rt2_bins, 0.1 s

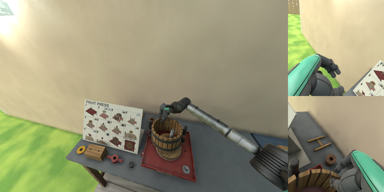R 528 -152 163, -13 21 -97, 97 22 -8, 0, tips 15 36 124, 16 56 126, 7 45 63, -10 41 57, -22 41 51. L 286 523 349, 58 -49 -65, -64 -77 1, 28, tips 15 -25 124, 24 -68 126, 6 -68 125, -10 -40 66, -22 -39 59. Base. Camera 93 -5 675, 81 -5 -58, -6 -100 0

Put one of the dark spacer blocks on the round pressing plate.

0 126 128 128 129 127 128 254 128 128 128 128 128 128 128 128 128 128 129 128 128 128 128 128 128 128 128 128 128 180 128 128 128 128 128 128 128 128 128 128 128 128 128 128 128 128 128 128
